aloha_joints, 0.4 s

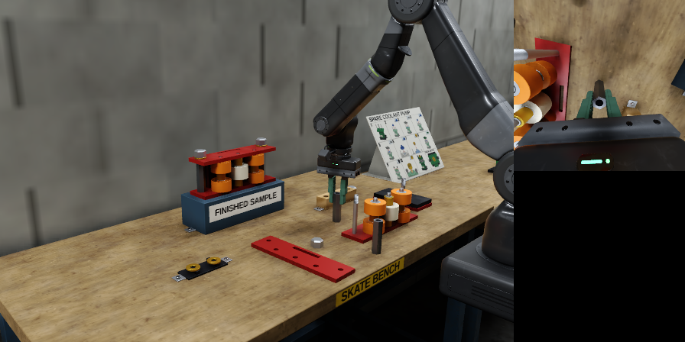R joints -8 44 92 0 44 -99, 543 6 68, 0 0 -100, 96 29 0, 21. Torso joints 510. Base. Camera -263 1031 504, 72 -64 -26, -67 -74 -1
[-0.148, 0.765, 1.603, 0.002, 0.773, -1.722, 0.19, 0.510, 0.000, 0.000, 0.000]

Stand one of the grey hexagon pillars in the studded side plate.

[-0.089, 0.653, 1.636, 0.001, 0.854, -1.822, 0.00, 0.510, 0.000, 0.000, 0.000]
